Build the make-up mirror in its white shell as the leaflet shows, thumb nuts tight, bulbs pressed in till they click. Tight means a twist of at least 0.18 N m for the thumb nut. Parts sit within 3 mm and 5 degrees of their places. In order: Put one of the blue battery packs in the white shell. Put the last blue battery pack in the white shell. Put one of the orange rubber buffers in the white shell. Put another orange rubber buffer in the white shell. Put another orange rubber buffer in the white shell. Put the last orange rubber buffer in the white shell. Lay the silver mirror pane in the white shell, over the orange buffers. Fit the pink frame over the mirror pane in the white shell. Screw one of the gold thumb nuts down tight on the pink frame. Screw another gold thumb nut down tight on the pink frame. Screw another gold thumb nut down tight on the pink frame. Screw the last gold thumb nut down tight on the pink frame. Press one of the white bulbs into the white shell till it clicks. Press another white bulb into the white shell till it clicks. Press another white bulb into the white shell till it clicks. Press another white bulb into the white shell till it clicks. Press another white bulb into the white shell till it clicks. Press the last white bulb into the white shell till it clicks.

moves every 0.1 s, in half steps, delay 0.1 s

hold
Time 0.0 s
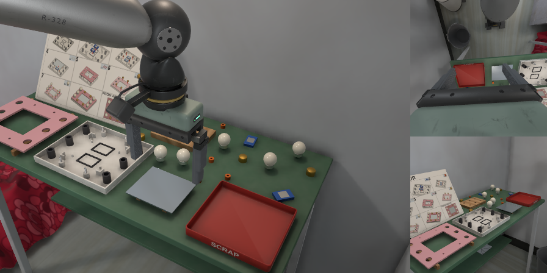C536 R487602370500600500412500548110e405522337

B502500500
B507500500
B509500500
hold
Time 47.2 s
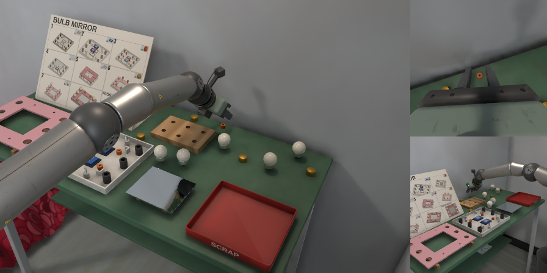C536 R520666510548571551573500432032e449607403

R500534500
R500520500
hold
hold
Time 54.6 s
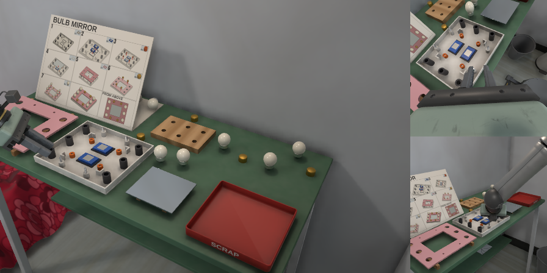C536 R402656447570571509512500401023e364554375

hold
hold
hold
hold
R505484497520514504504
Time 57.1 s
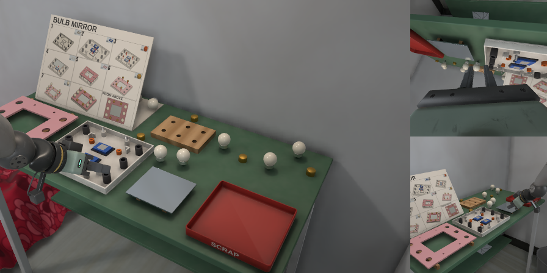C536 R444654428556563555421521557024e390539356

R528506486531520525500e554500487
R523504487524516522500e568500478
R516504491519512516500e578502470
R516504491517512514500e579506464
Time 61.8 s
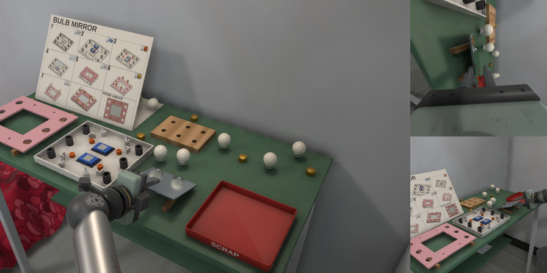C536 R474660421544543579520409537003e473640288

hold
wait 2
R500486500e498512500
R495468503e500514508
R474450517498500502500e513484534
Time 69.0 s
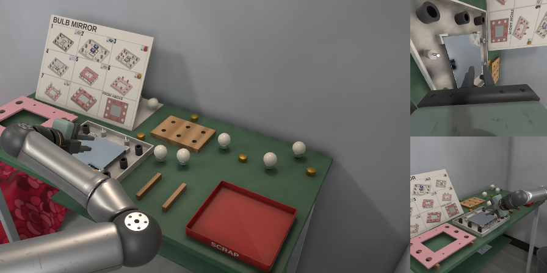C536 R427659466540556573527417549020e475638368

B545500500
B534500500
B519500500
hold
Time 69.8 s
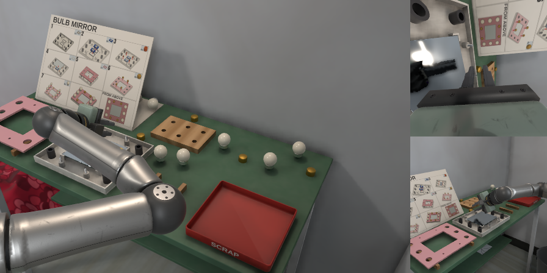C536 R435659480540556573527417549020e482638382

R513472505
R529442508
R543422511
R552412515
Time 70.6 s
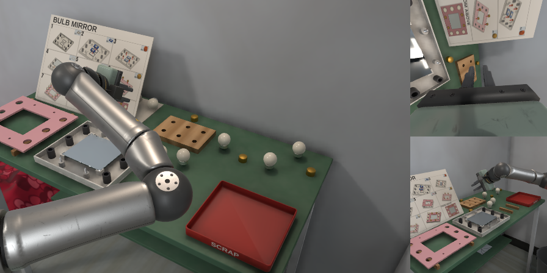C536 R452628485540556573527417549020e485622377

R523468507
hold
hold
hold
hold
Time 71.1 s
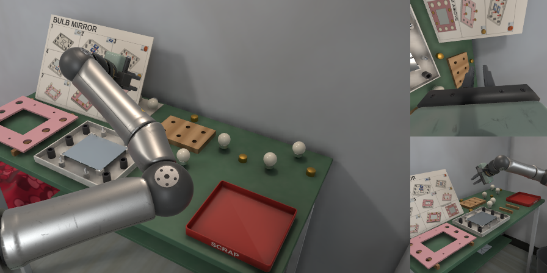C536 R455624486540556573527417549020e486619376

R500500500
hold
R498502502
R493504505497496497500
R488510508491492496500
R483516513487488495500e494476511
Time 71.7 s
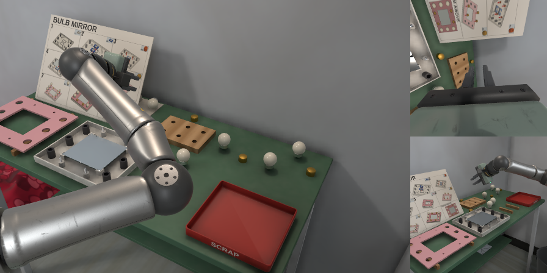C536 R453625487538558572524418552020e485619377

R476520517483486492500e494464511
R471522518482482490500e488460518
R469528520478480489500e486456519
R469528520476478489500e481446520
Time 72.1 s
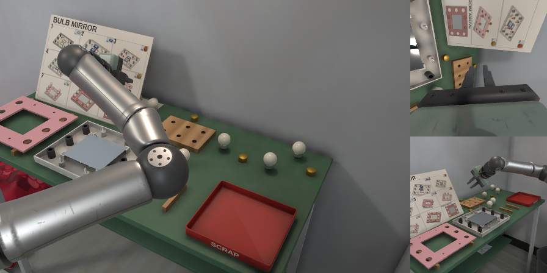C536 R447631491534565568510426566020e482610381

R467528519474476488500e475436523
R470526518472474488500e471432522
R473522519472474488500e464430525
R482516517472476488500e458424522
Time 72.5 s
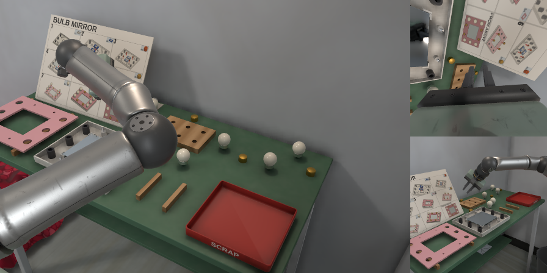C536 R441636495529575559489441580020e476595386

R509512506470484487500e456420513
R565510481464500486500e459420499
R621502452458516485500e462420486
R646482431458526487500e460420477
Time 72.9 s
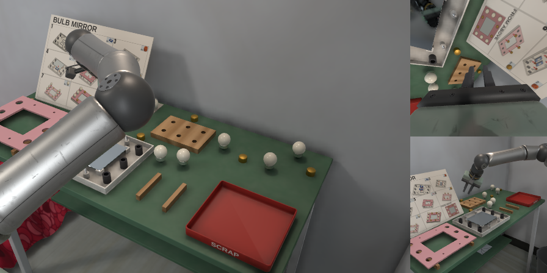C536 R454639492537585537483467593020e466577387

R647458417461530490500e455420474
R614446418468528495500e445422478
R532472446477516503500e433430498
R447516478485502511500e422442518
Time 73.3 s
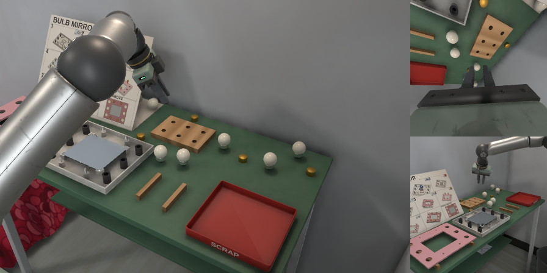C536 R476631476543590509500490600020e454560383

R409540493493496515500e415450523
R412538489497500514500e417454517
R423524485503504515500e419456507
R435512486507508516500e423458498
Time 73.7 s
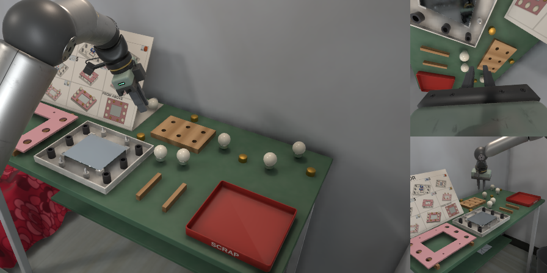C536 R458638474533594507500493600020e436549386

R448500487511512515500e426460490
R457492489516514512500e432464481
R468482489520516512500e438468474
R477474493522518513500e445470472
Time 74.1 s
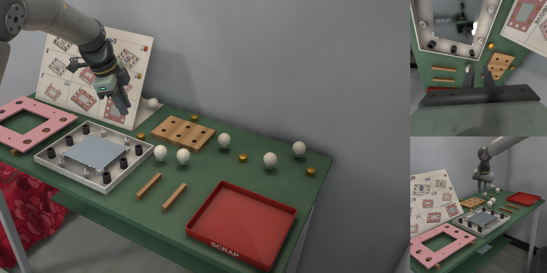C536 R448636471525596515512482598020e420541382

R484470499524520511500e453474471
R491474512528526514500e466482478
R505480532535536518500e480492489
R517484543539540519500e488498499
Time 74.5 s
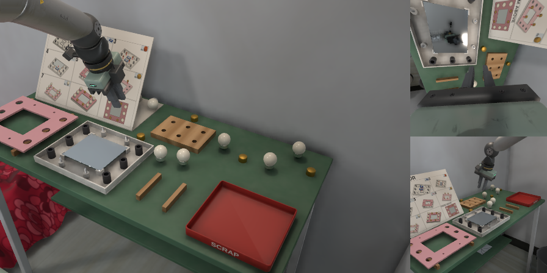C536 R446631474519593532535463586020e412537377

R523486544535538518500e493500505
R525486538532534515500e497502505
R524488530526528512500e497502503
R518488520519522508500
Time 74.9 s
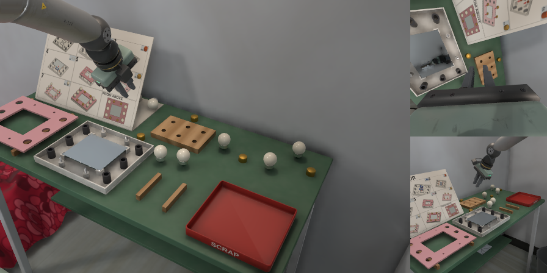C536 R452627482519585549561451563020e411537378

R514490513513514505500
R509494506508508502500
R503498503
hold
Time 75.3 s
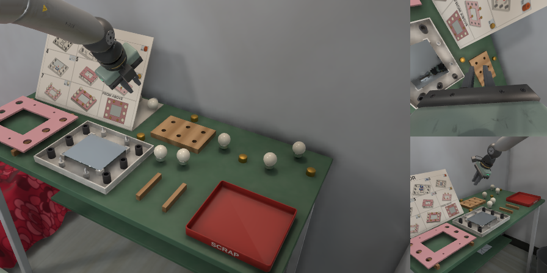C536 R454626484521583552566449554020e411537378

hold
hold
R473488502490480492540
R442480504477460483540
R414502508470446479540
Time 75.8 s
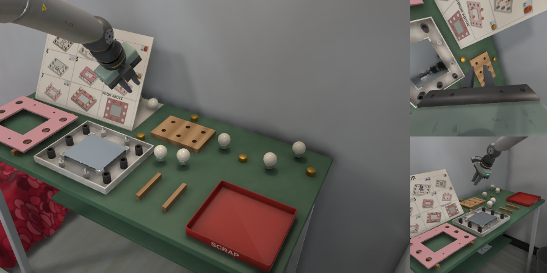C536 R449624485519585550558449564049e410537378

R400534509466436478524
R393552512466432478500
R394552510467432481500
R394554510468430485500
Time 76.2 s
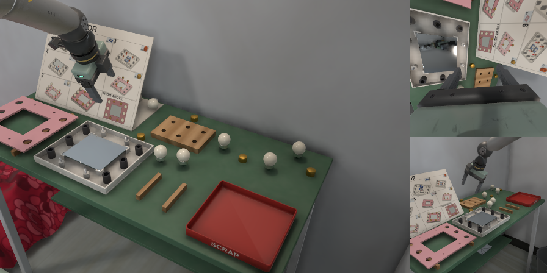C536 R427632487513593535510463592084e407540386

R394554510468428489500
R396554508469428491500
R394554510473428494500
R394554510474426498500
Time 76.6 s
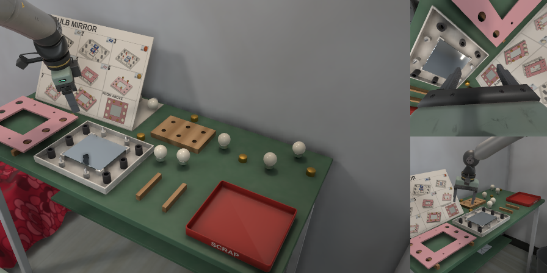C536 R403644488507598518455487588084e405548398

R400556509475428501500
R419558507479436504500
R438554503485446505500
R469532501491470504500
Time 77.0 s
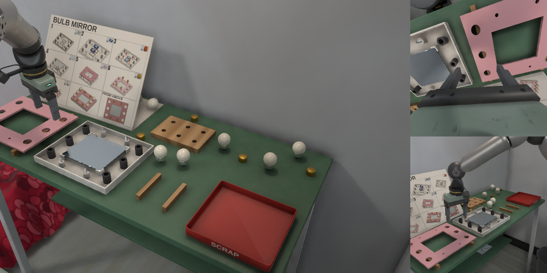C536 R383656490501600502416500555084e403559411

R490510500
hold
hold
hold
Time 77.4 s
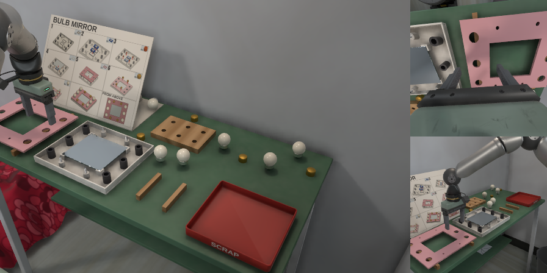C536 R380659490500600499412500548084e403561412

hold
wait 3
R502526502
R502550502
R502554500e506522518
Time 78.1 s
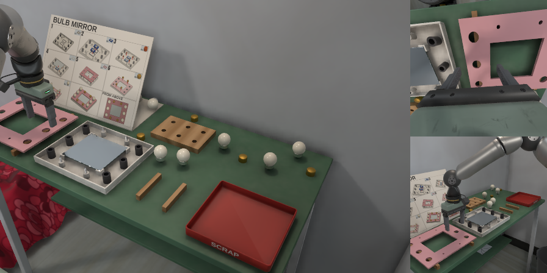C536 R381665490500600499412500548084e403563414

R500540500e507518514
R500522500
R500506500
hold
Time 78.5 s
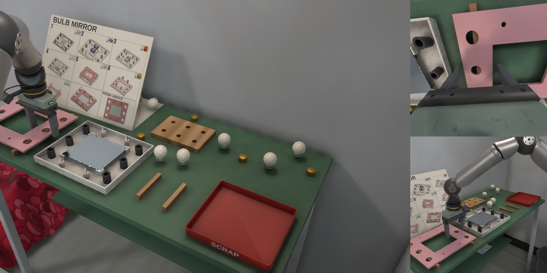C536 R381670490500600499412500548084e404566416

R500500500500500500466
hold
hold
hold
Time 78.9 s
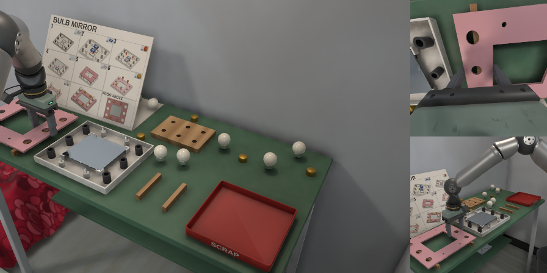C536 R381670490500600499412500548066e404566416

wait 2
R500490500
R507478495
R535466481
R572464460
R600474446
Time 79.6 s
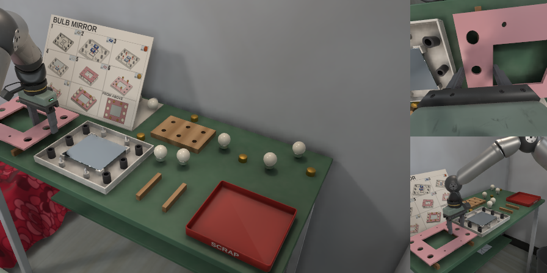C536 R386665487501600499412501548066e408559410

R612486438
R616492435
R616492435
R616492435
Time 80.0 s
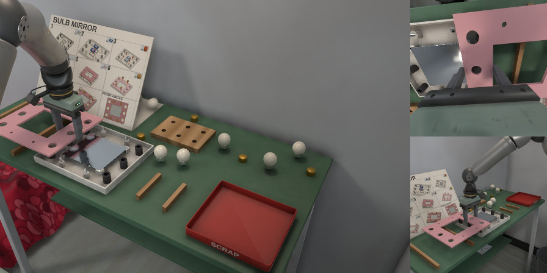C536 R412662473500600500412500548066e419551398

R616494435e550480447
R616494435
R611496440
R579504456
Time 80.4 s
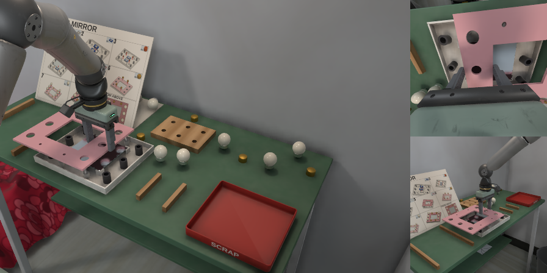C536 R438661459500600499412500548066e429547387

R544514475
R517510489
hold
R500498502
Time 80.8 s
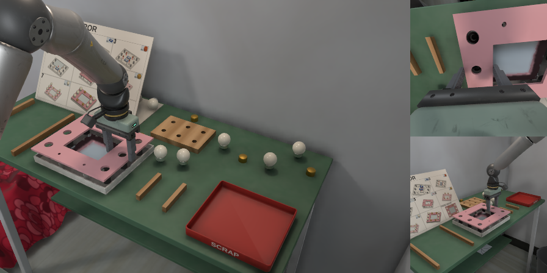C536 R447663454500600499412501548066e431547386

hold
R500500500502500502500
hold
hold
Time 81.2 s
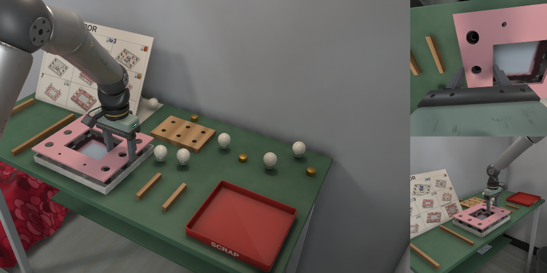C536 R447663454500600499412500548066e432547386

R498498502
hold
hold
hold
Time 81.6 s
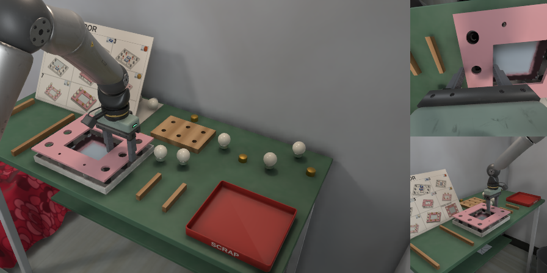C536 R447663454500600499412500548066e432547386

R500506500
R498512502
R498516502
R500514500
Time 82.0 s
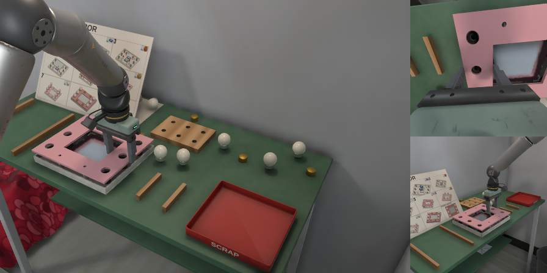C536 R446666454500600499412500548066e432548387

R500514500
R500514500
R500508500
hold
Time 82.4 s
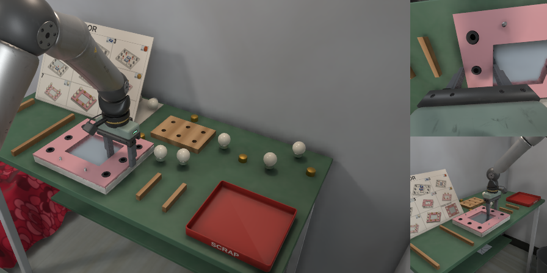C536 R447669454500600500412500548066e433550389

hold
R500500500500500500514
R500500500500500500512
hold
hold
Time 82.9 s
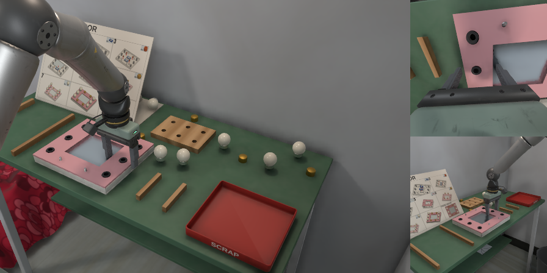C536 R447669455500600500412500548080e433550389

hold
R500490500
R500478500500496500500
R501474506500472500500
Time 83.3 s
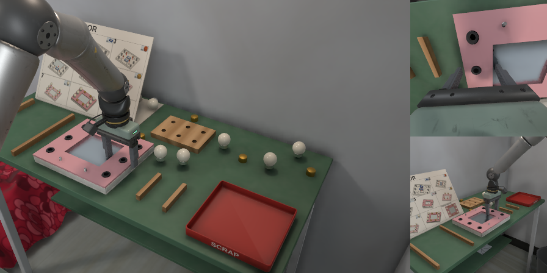C536 R447667455500600500412500547078e432549388

R505476515500446500463
R506482528500424500500
R508488541500408500500
R511496545500402500500e544534514
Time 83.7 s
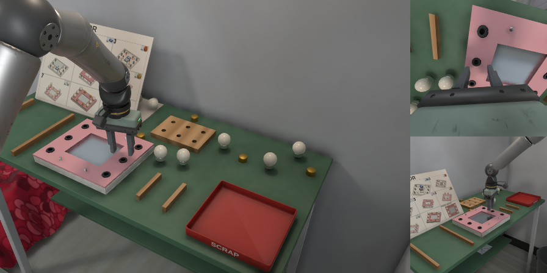C536 R447662459500600500400500502041e437551388

R511500545500402500500
R511502545500402500500
R508502547500402500500
R510502547500404500500
